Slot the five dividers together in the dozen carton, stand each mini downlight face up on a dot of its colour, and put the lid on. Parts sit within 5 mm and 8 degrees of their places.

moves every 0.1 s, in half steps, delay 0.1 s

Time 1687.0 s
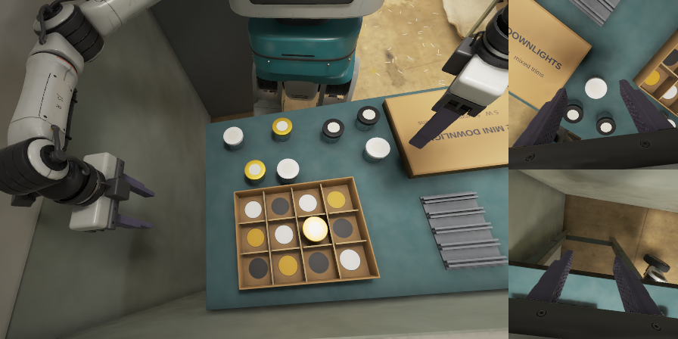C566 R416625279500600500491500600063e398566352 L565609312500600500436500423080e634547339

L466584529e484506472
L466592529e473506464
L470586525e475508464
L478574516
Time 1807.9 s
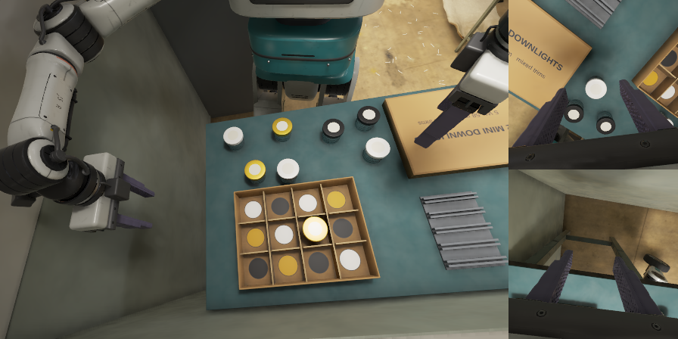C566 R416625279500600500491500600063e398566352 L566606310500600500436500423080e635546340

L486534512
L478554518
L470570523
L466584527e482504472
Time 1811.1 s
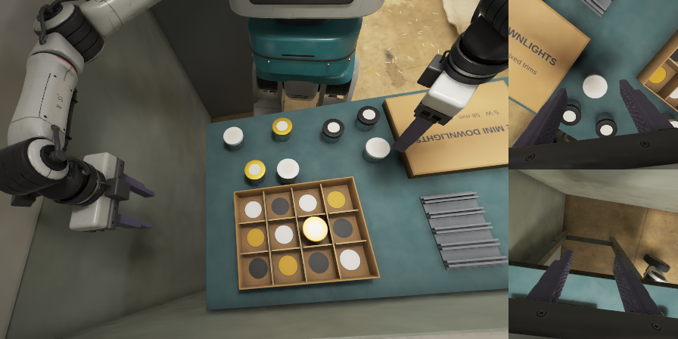C566 R416625279500600500491500600063e398566351 L561619315500600500436500423080e633548337

L470586525e475510464
L480574518e479514470
L488556510e486514478
L494538506e492512486
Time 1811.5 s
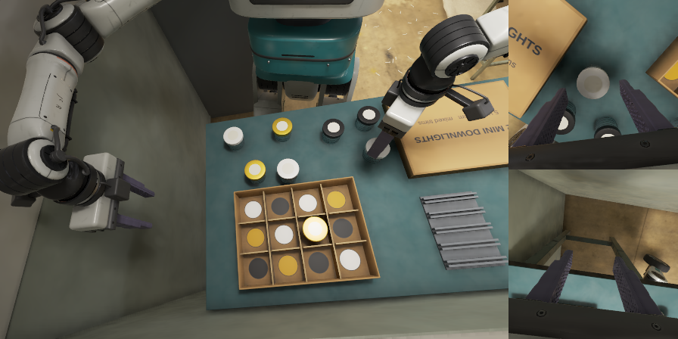C566 R416625279500600500491500600063e398566351 L555637320501600500436501423080e627549329

L498520500
L500506500
hold
hold
L504484496
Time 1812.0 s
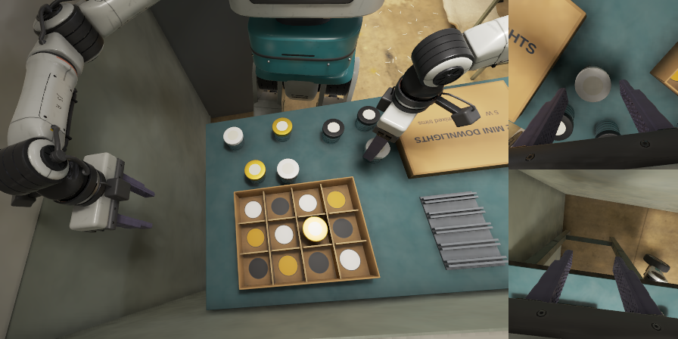C566 R416625279500600500491500600063e398566352 L555641320500600500436500423080e626551327

L510466490
L518446484
L524430480
L530414477
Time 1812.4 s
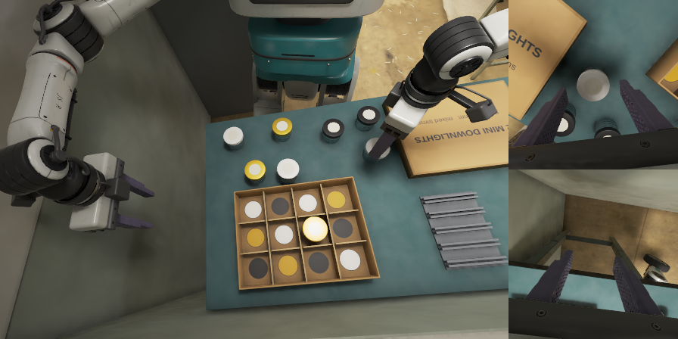C566 R416625279500600500491500600063e398566352 L557634318500600500436500423080e629550331

L532406475e523484538
L530412475e515482530
L526426478
L520446484
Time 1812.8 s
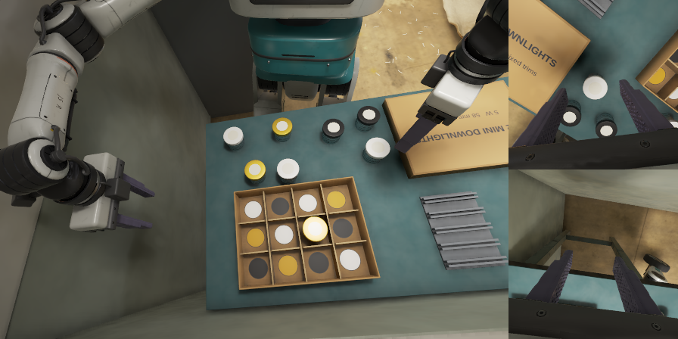C566 R416625279500600500491500600063e398566352 L563615313499600500436499423080e634547339

L512464490
L506482496
L502494498
hold
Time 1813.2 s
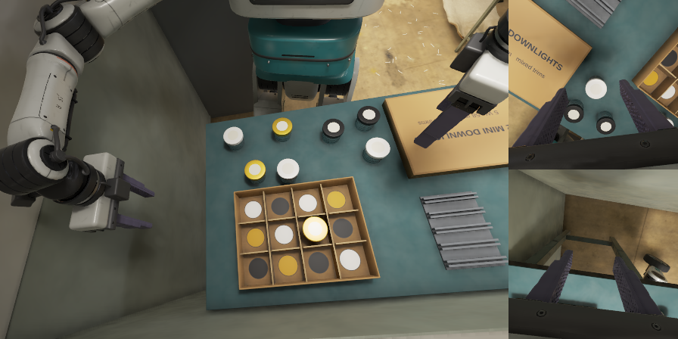C566 R416625279500600500491500600063e398566351 L567606310500600500436500423080e635546341

hold
L494516504
L486534510
L478554518
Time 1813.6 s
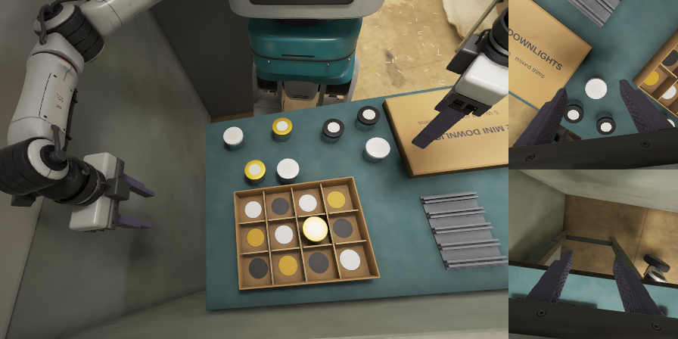C566 R416625279500600500491500600063e398566351 L566608311500600500436500423080e635546340

L470570525
L466584529e482502472
L465592531e475502464
L470586525e475510464
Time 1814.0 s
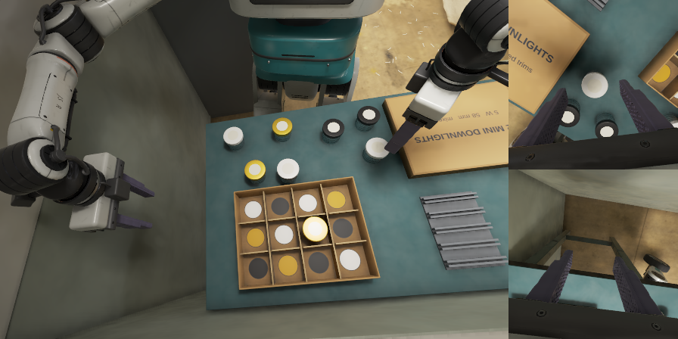C566 R416625279500600500491500600063e398566351 L559624316501600500436500423080e632547335

L478574518e479516468
L488556510e486514478
L494538504
L498520502
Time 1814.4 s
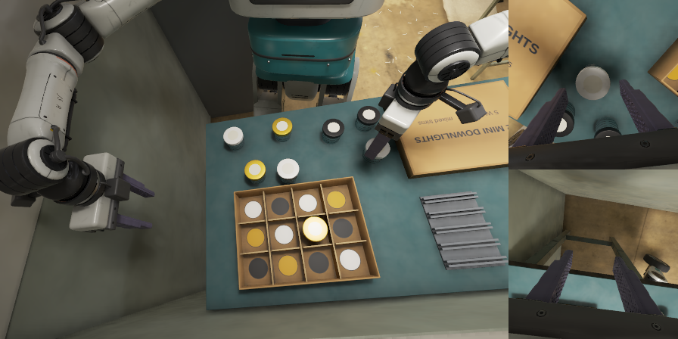C566 R416625279500600500491500600063e398566351 L555639320500600500436500423080e627550328

hold
hold
hold
L506484494
L512466490
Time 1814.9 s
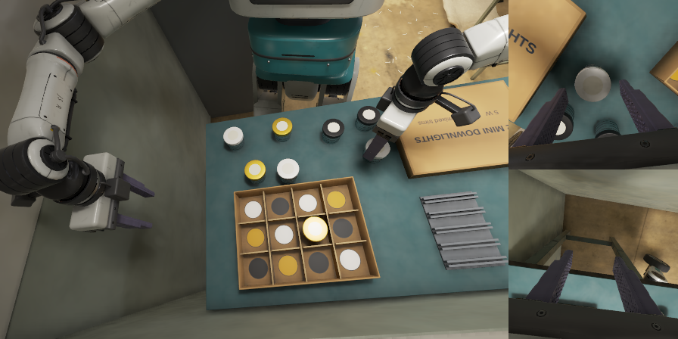C566 R416625279500600500491500600063e398566352 L555641320500600500436500423080e626551327

L518446486
L524430482
L528414476
L532406473e521484536
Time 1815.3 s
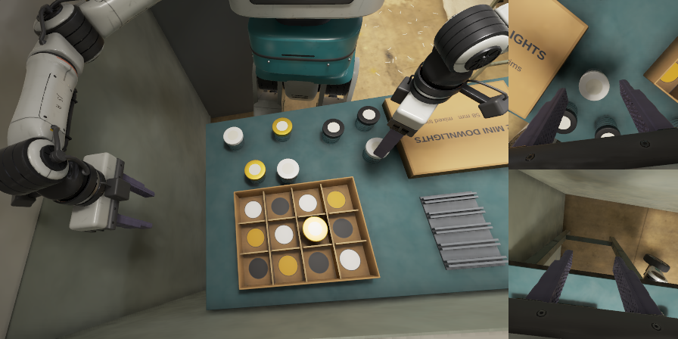C566 R416625279500600500491500600063e398566352 L559630317500600500436500423080e631549333

L530412475
L524426480
L518446484
L512464488
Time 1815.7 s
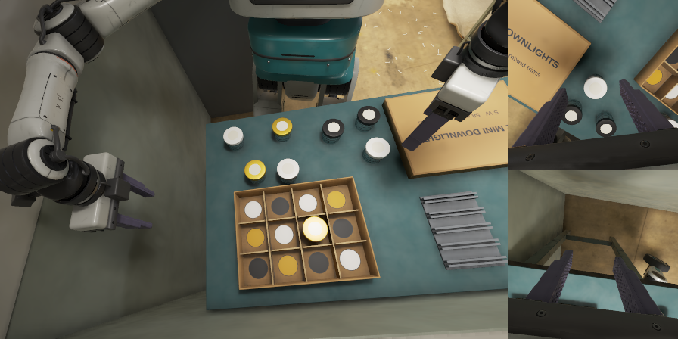C566 R416625279500600500491500600063e398566352 L565611312499600500436500423080e635547340

L506482494
hold
L500500500
hold
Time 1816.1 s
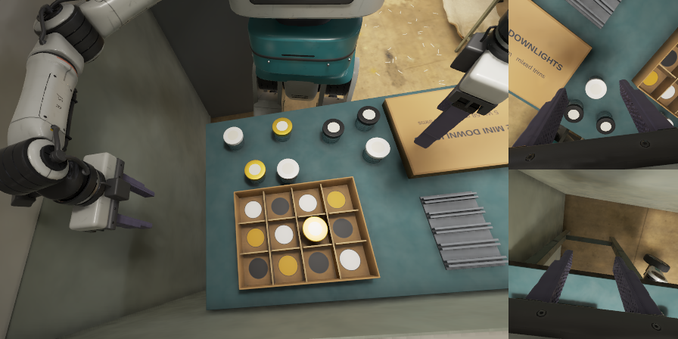C566 R416625279500600500491500600063e398566352 L566606310500600500436500423080e635546340

L500504502
L494516506
L486532510
L478552516
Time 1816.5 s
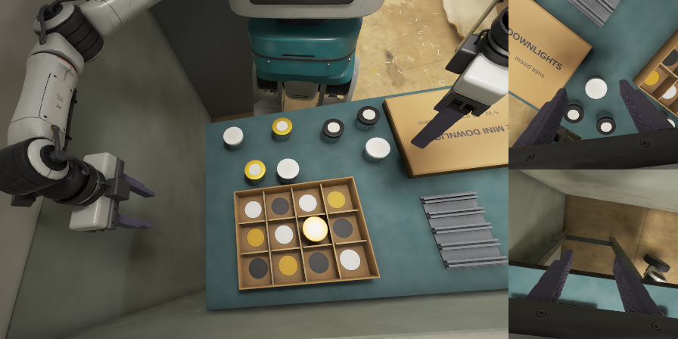C566 R416625279500600500491500600063e398566351 L565608311500600500436500423080e635546340

L470570525e490500482
L466584529e484500474
L466590529e475506464
L470586525
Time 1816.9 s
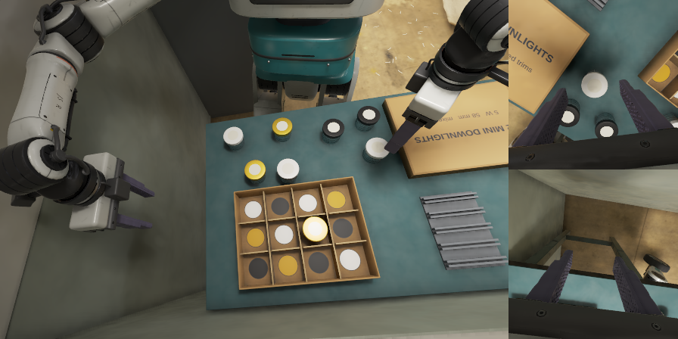C566 R416625279500600500491500600063e398566351 L559624316500600500436500423080e632547335

L478574518
L488556510
L494540506
L498520502
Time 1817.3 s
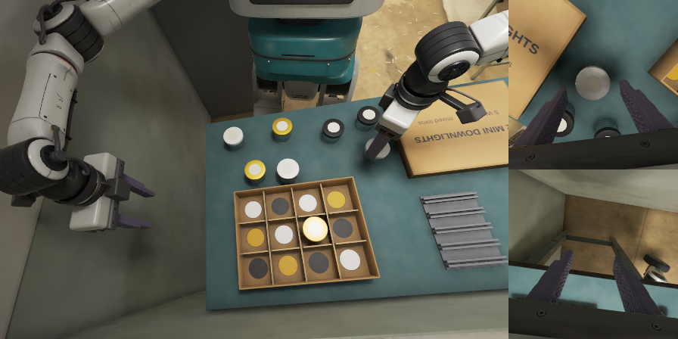C566 R416625279500600500491500600063e398566351 L555639320500600500436500423080e627550328

hold
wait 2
L500500500
L502492498
L508478494
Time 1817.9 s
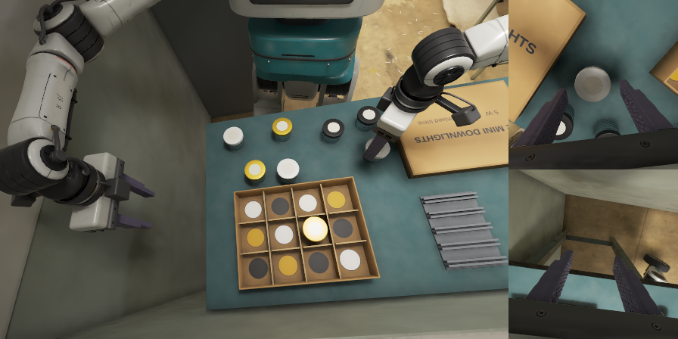C566 R416625279500600500491500600063e398566352 L555641320500600500436500423080e626551327

L514458488
L522438484e525484534
L528422478e527482540
L532408473
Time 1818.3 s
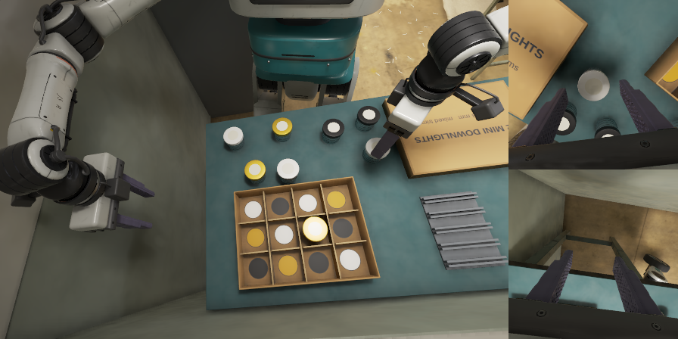C566 R416625279500600500491500600063e398566352 L558632317500600500436500423080e630549332

L530408473
L528418478
L522436482
L516454488
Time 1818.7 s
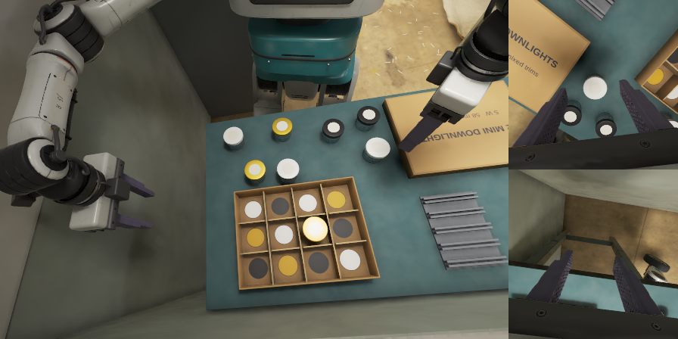C566 R416625279500600500491500600063e398566352 L564612312499600500436499423080e635547339

L510472492
hold
hold
hold
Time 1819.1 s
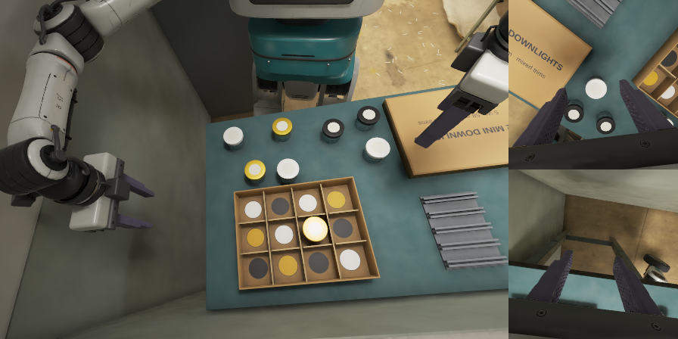C566 R416625279500600500491500600063e398566352 L566606310500600500436500423080e635546340

hold
L494516504
L486532510
L478552518e494498490
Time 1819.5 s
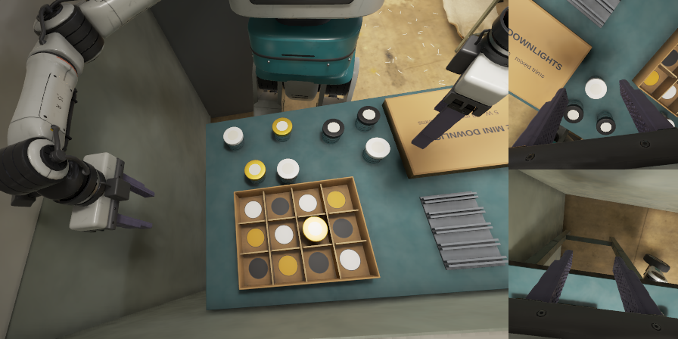C566 R416625279500600500491500600063e398566351 L565608311500600500436500423080e635546340

L470570525
L466586529
L465592531
L470586525
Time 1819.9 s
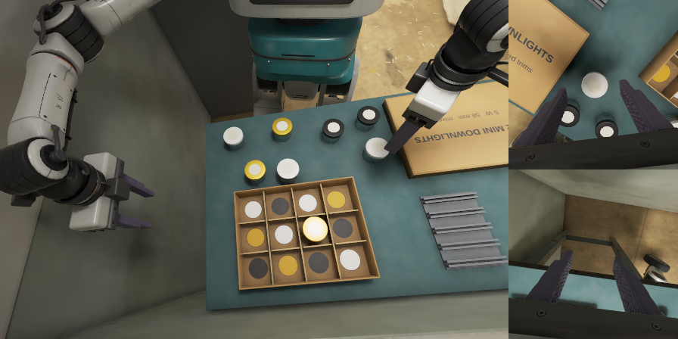C566 R416625279500600500491500600063e398566352 L559625316501600500436500423080e632547335

L480574518e479510470
L488556510
L494538504
L498520500e500516494
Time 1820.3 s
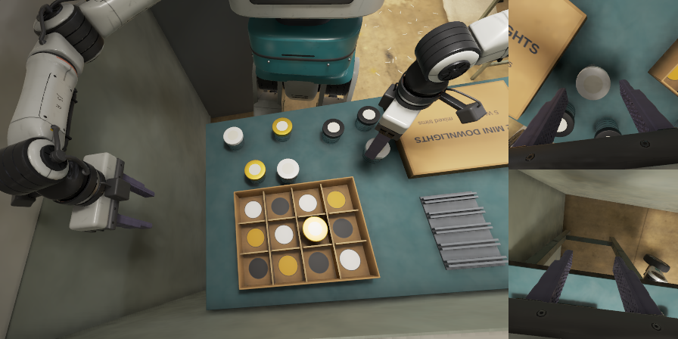C566 R416625279500600500491500600063e398566351 L555639320500600500436500423080e626549328

Le504512500
hold
hold
L504484496
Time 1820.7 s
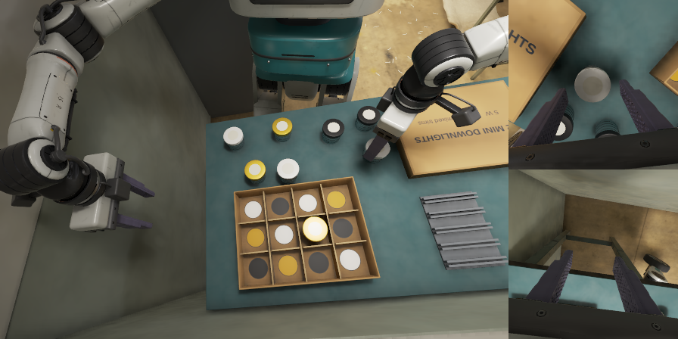C566 R416625279500600500491500600063e398566351 L555641320500600500436500423080e626551327

L510468492
L518446486
L524430482
L530414475
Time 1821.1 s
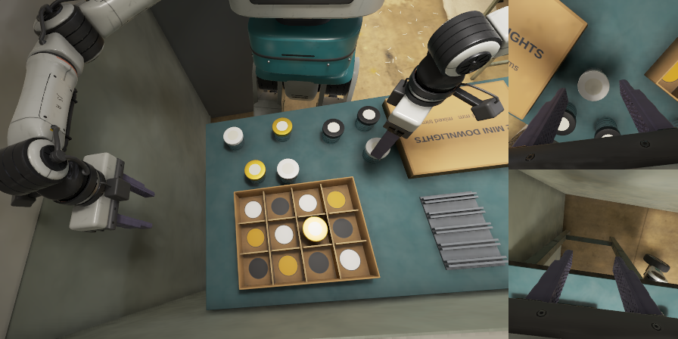C566 R416625279500600500491500600063e398566352 L558632317500600500436500423080e629550331

L532406473
L530412475e514482528
L526426480
L520444484
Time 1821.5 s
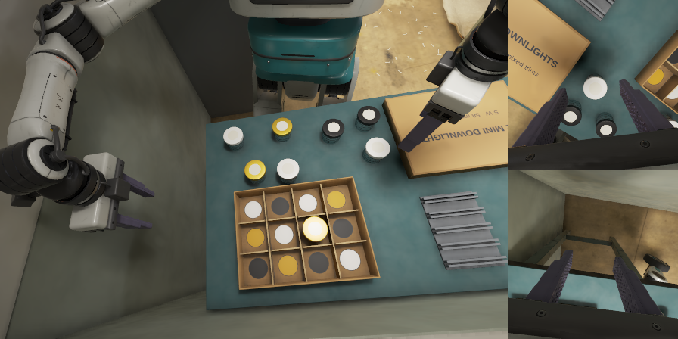C566 R416625279500600500491500600063e398566352 L564613312499600500436499423080e634548339

L512464490
L506482494
hold
L500500500
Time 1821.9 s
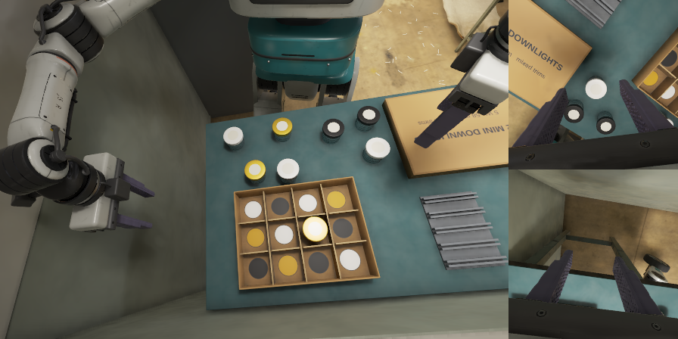C566 R416625279500600500491500600063e398566352 L567606310500600500436500423080e635547340

hold
L498504502
L494516506
L486532510
L478552516
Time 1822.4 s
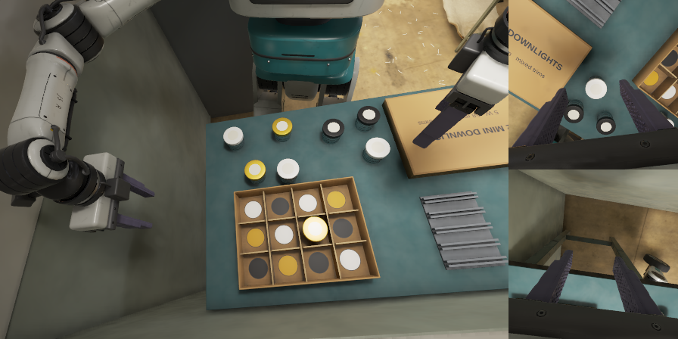C566 R416625279500600500491500600063e398566352 L566607311500600500436500423080e635547340

L470570525
L466584529e480504472
L464592529e475502466
L470586525
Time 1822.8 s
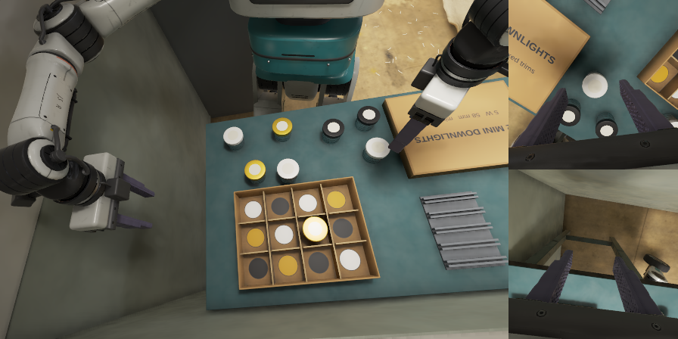C566 R416625279500600500491500600063e398566352 L560622316501600500436500423080e632548335

L478572518
L488556510
L494540506
L498520502
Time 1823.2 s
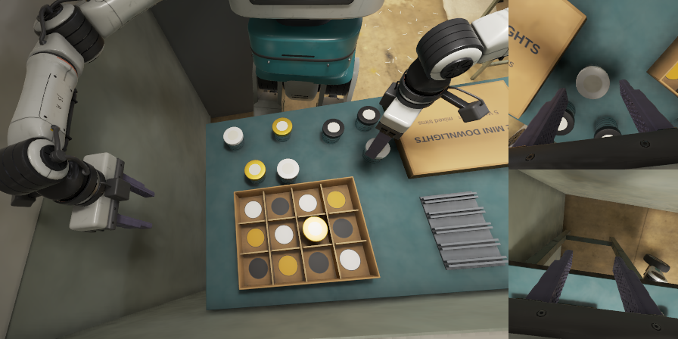C566 R416625279500600500491500600063e398566351 L555638320501600500436500423080e627550328

hold
hold
L504484494
L510466490
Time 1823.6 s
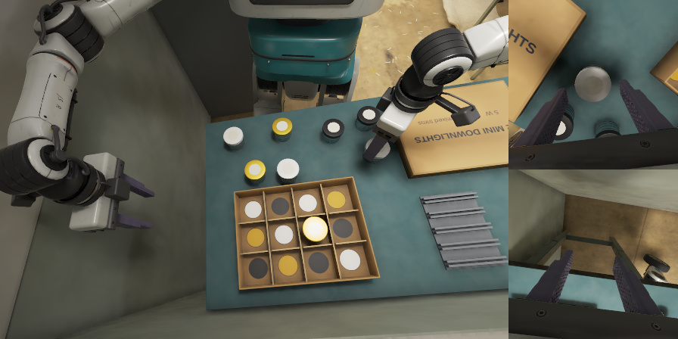C566 R416625279500600500491500600063e398566351 L555641320500600500436500423080e626552327

L518446486
L524430482e525484536
L530414475e525482538
L532406473e523486536
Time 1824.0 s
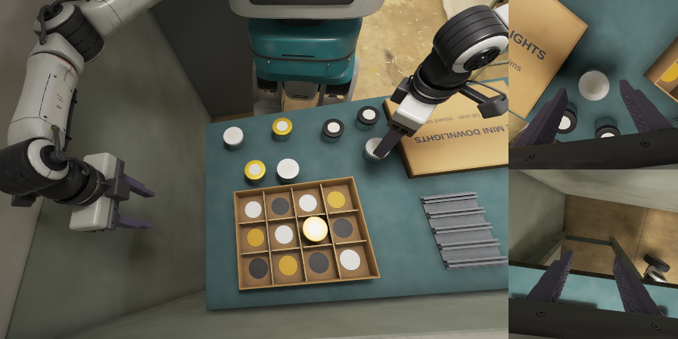C566 R416625279500600500491500600063e398566351 L558630317500600500436500423080e631549333

L530412475e514486528
L526426480
L518444484
L512464490
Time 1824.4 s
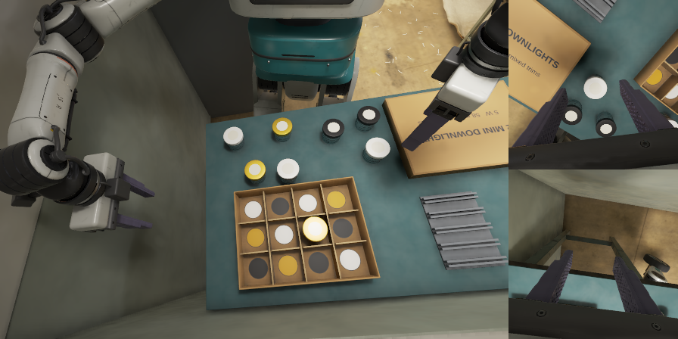C566 R416625279500600500491500600063e398566351 L565611312499600500436500423080e635547340

L506482494
hold
L500500500
hold
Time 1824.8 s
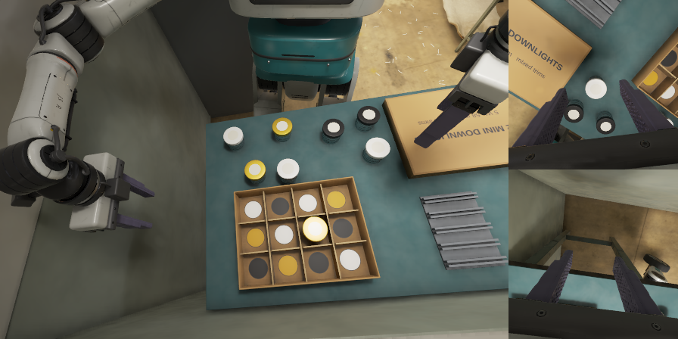C566 R416625279500600500491500600063e398566352 L566606310500600500436500423080e635546340

L500504500
L494516504
L486532510
L478552518
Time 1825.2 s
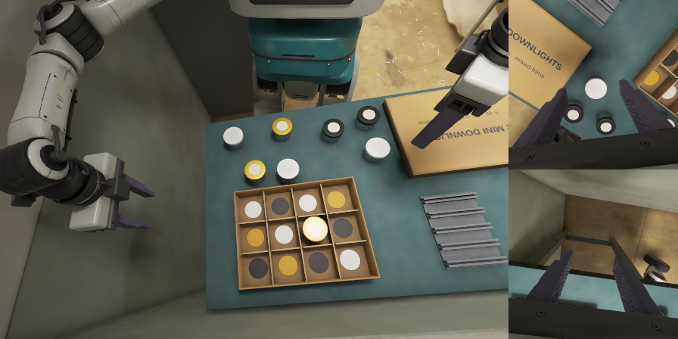C566 R416625279500600500491500600063e398566352 L565608311500600500436500423080e635546340

L470570527
L466586529e482504472
L466592529e477504466
L470586525
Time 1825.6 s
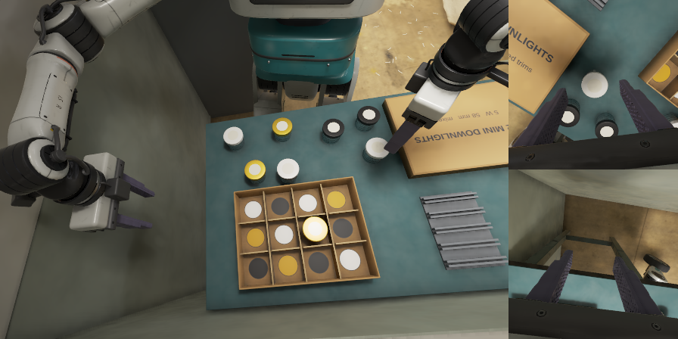C566 R416625279500600500491500600063e398566351 L559625316501600500436500423080e632547335

L478574518
L488556510
L494538506
L498518502
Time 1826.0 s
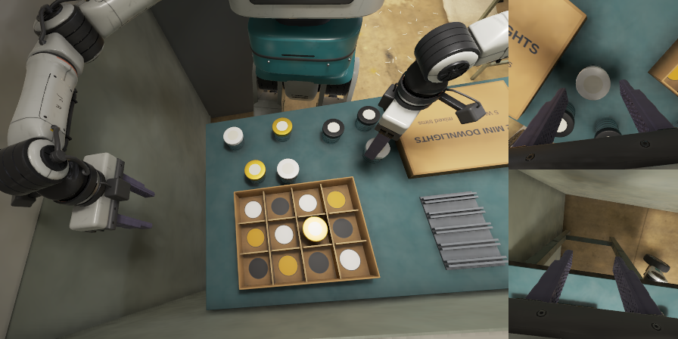C566 R416625279500600500491500600063e398566351 L555639320500600500436500423080e627550328

L500506500
hold
hold
L506484494
L512466490
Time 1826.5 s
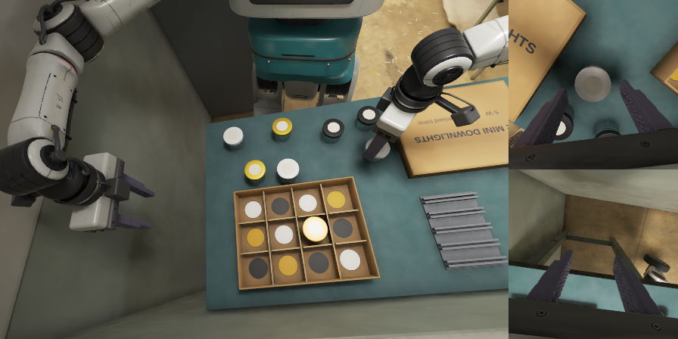C566 R416625279500600500491500600063e398566352 L555641320500600500436500423080e626551327

L518446486
L522430482e523482534
L528414476e525482538
L532406473e521486536
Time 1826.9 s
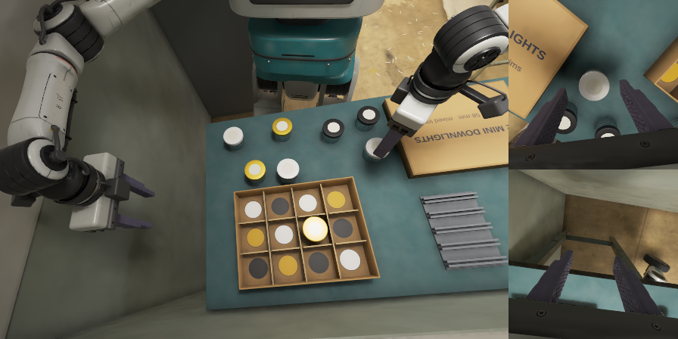C566 R416625279500600500491500600063e398566352 L558630317500600500436500423080e631549333

L530412475e514486528
L526424480
L520444484
L514464490
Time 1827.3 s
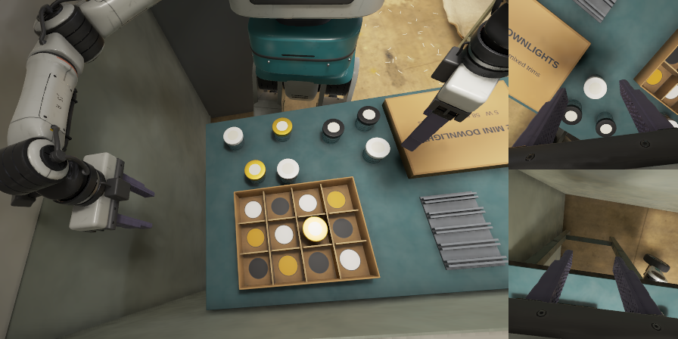C566 R416625279500600500491500600063e398566352 L565611312499600500436499423080e635547340

L506482494
hold
hold
hold
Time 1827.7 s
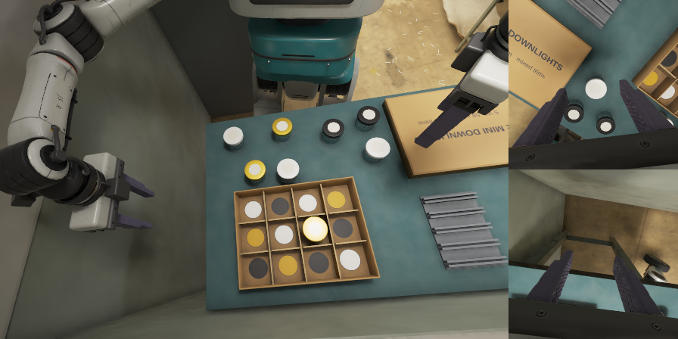C566 R416625279500600500491500600063e398566352 L566606310500600500436500423080e635546340

hold
L494516506
L486534512
L478554518
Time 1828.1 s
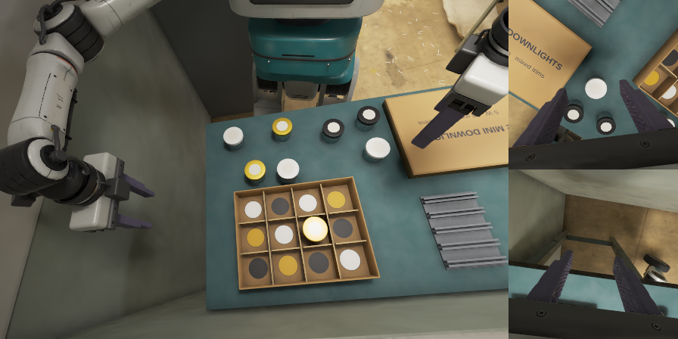C566 R416625279500600500491500600063e398566351 L565608311500600500436500423080e635546340

L470570525
L466584529e482502472
L464590529
L470586525
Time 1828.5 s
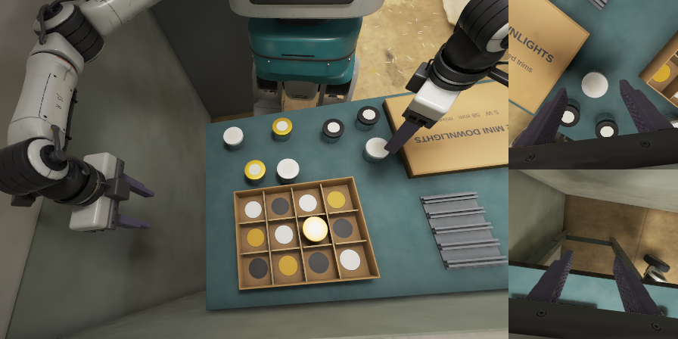C566 R416625279500600500491500600063e398566351 L559624316501600500436500423080e632547335

L480574518
L488556510
L494538506
L498520502
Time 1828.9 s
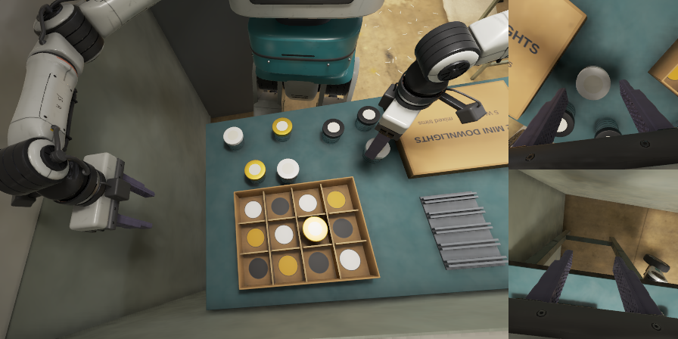C566 R416625279500600500491500600063e398566351 L555639320500600500436500423080e627550328

L500506500
hold
hold
hold
L504484496
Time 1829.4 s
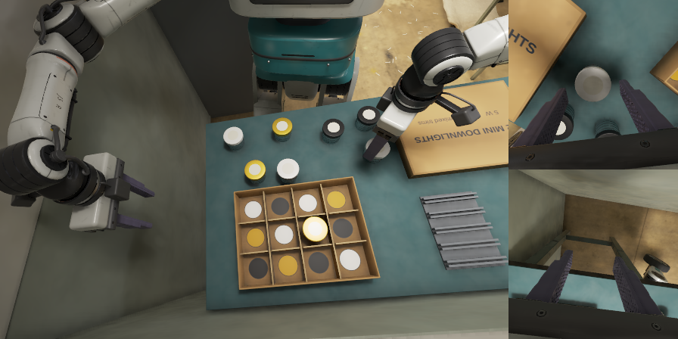C566 R416625279500600500491500600063e398566352 L555641320500600500436500423080e626551327

L510468490e512486518
L518448484
L524430480
L530414477
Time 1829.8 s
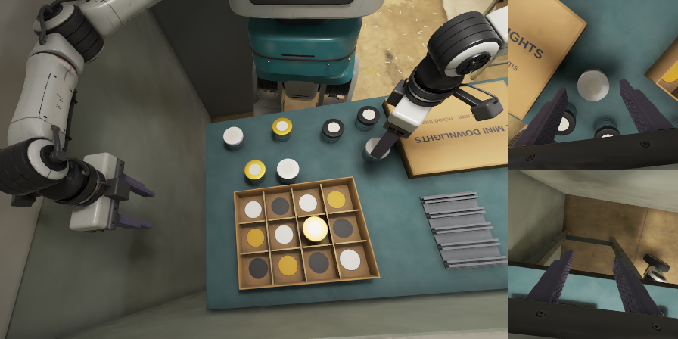C566 R416625279500600500491500600063e398566352 L558632317500600500436500423080e629549331

L532406475
L530412475
L526424478e508484520
L520444484500500498500e502484512
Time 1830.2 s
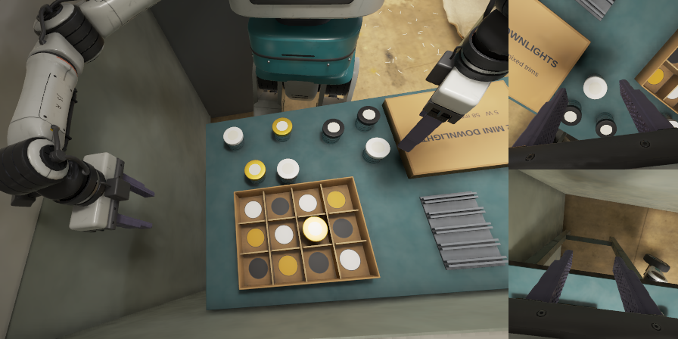C566 R416625279500600500491500600063e398566352 L564613312499600500436499423080e634548339

L512464490e500488506
L506482496
hold
hold
